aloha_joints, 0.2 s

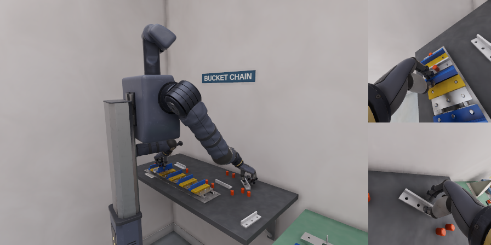R joints 37 -2 -55 49 -12 -68 86, 611 -55 26, 4 -2 -100, 85 -52 5, 19, tips 15 30 125, 24 64 126, 6 63 126, -10 40 66, -21 39 60. L joints -27 10 -4 119 -33 -104 108, 243 358 70, 3 8 -100, 26 -96 -7, 0, tips 15 -38 124, 25 -52 126, 7 -54 125, -10 -43 56, -22 -41 51. Torso joints 914. Base. Camera -323 -890 617, 50 85 -18, 86 -51 -2
[-0.465, 0.166, -0.066, 2.085, -0.579, -1.820, 1.880, 0.00, 0.015, -0.038, 0.124, 0.025, -0.052, 0.126, 0.007, -0.054, 0.125, -0.010, -0.043, 0.056, -0.022, -0.041, 0.051, 0.645, -0.034, -0.961, 0.858, -0.202, -1.188, 1.499, 0.20, 0.015, 0.030, 0.125, 0.024, 0.064, 0.126, 0.006, 0.063, 0.126, -0.010, 0.040, 0.066, -0.021, 0.039, 0.060, 0.914, 0.000, 0.000, 0.000]

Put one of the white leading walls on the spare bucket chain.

[-0.466, 0.163, -0.069, 2.071, -0.583, -1.805, 1.894, 0.00, 0.020, -0.062, 0.113, 0.021, -0.039, 0.120, 0.005, -0.043, 0.119, -0.010, -0.044, 0.056, -0.022, -0.041, 0.051, 0.650, -0.031, -0.977, 0.850, -0.191, -1.182, 1.510, 0.20, 0.015, 0.030, 0.125, 0.024, 0.064, 0.126, 0.007, 0.064, 0.126, -0.010, 0.040, 0.065, -0.022, 0.040, 0.059, 0.915, 0.000, 0.000, 0.000]
